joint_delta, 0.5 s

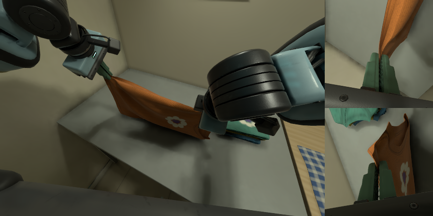R joints 143 29 -94 132 80 -96 26, 432 -109 991, 51 -13 -85, -82 21 -53, 4. L joints 133 51 -78 118 81 -96 -37, 521 230 1051, 47 3 -88, -86 23 -45, 3. Torso joints 358. Base. Head 6 49. Camera 209 8 1256, 66 7 -75, 10 -99 0

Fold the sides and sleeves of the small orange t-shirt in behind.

R459525498457560553438502 L483510491521568449519502 B500500500
